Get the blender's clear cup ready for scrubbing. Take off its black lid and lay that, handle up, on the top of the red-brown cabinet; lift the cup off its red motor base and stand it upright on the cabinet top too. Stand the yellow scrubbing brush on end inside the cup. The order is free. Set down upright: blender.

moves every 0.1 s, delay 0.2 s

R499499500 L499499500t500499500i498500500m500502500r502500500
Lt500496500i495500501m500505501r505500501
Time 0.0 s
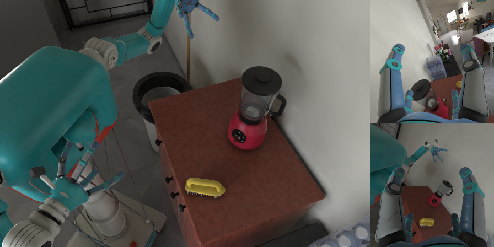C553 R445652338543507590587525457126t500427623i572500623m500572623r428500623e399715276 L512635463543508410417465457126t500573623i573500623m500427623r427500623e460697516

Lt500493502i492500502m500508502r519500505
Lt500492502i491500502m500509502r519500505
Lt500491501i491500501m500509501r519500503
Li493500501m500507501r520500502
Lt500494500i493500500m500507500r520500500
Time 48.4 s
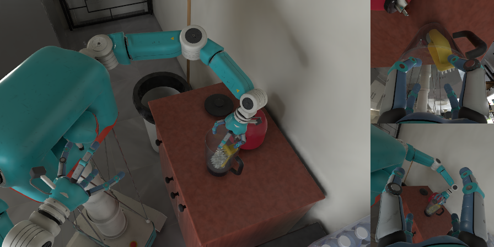C553 R445652338543507590587525457126t500427623i572500623m500572623r428500623e399715276 L538724403467594494581525447081t500548623i541500624m500453623r453500624e507655457

L478461510497500494500
L466467516496500491500t500504499r496500499
L459472519495500489500
L459476518495500490500
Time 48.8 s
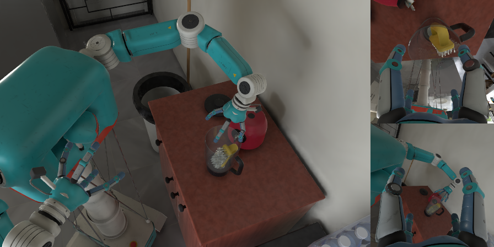C553 R445652337543507590587525457126t500427623i572500623m500572623r428500623e399715276 L531706406473596492582518446126t500571624i573500623m500428623r427500623e502642472

L468482514496500492500e480484532
L478488509498501495500
L489494504499501498500
hold
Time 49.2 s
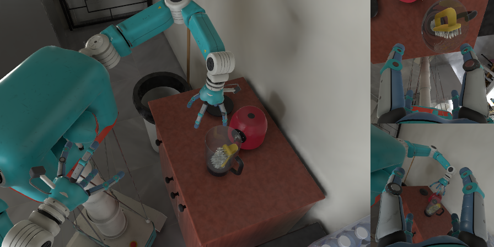C553 R445652338543507590587525457126t500427623i572500623m500572623r428500623e399715276 L516697413488598485584502446126t500573623i573500623m500428623r427500623e493635487

hold
L499499501
hold
hold
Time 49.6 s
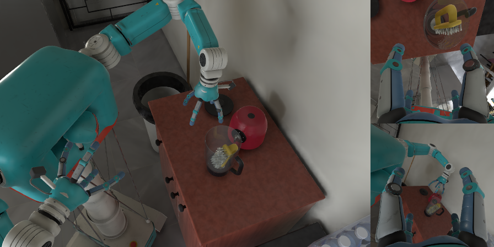C553 R445652338543507590587525457126t500427623i572500623m500572623r428500623e399715276 L515697413488598485584501445126t500573623i573500623m500428623r427500623e493635488

hold
hold
hold
hold
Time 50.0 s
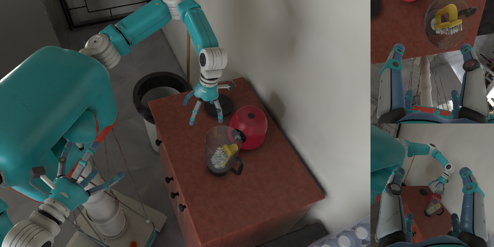C553 R445652338543507590587525457126t500427623i572500623m500572623r428500623e399715276 L515697414488598485584502445126t500573623i573500623m500428623r427500623e493635488

hold
hold
hold
hold
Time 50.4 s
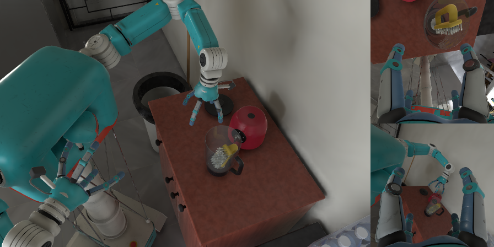C553 R445652338543507590587525457126t500427623i572500623m500572623r428500623e399715276 L515697414488598485584502445126t500573623i573500623m500428623r427500623e493635488

hold
hold
hold
hold
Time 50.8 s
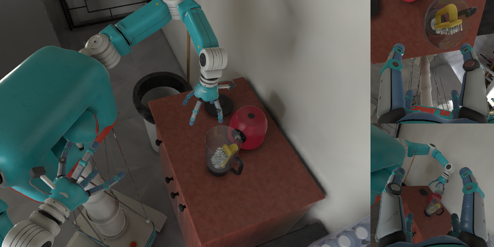C553 R445652338543507590587525457126t500427623i572500623m500572623r428500623e399715276 L515697414488598485584502445126t500573623i573500623m500428623r427500623e493635488

done
